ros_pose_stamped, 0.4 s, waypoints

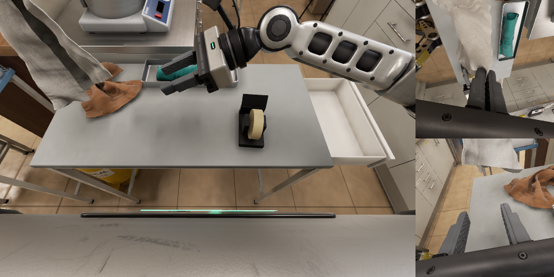R 374 80 1001, -10 92 -39, 99 11 -1, 45. L 388 275 1192, 19 -41 -89, 92 -24 31, 3. Base. Head 0 62. Camera 104 0 1253, 47 0 -88, 0 -100 0
right_pose: {position: {x: 0.3742, y: 0.0803, z: 1.0013}, orientation: {x: -0.557, y: -0.619, z: -0.368, w: 0.414}}
right_gripper: {position: 0.0454}
left_pose: {position: {x: 0.3880, y: 0.2749, z: 1.1920}, orientation: {x: 0.785, y: 0.574, z: -0.045, w: 0.228}}
left_gripper: {position: 0.0028}
base: {forward: 0.0000, left: 0.0000, turn_left: 0.000}
head: {pan: 0.002, tilt: 1.083}

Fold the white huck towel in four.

right_pose: {position: {x: 0.3746, y: 0.1304, z: 1.0085}, orientation: {x: -0.499, y: -0.613, z: -0.385, w: 0.476}}
left_pose: {position: {x: 0.3883, y: 0.2749, z: 1.2049}, orientation: {x: 0.785, y: 0.574, z: -0.045, w: 0.228}}
left_gripper: {position: 0.0042}
head: {pan: 0.005, tilt: 1.081}
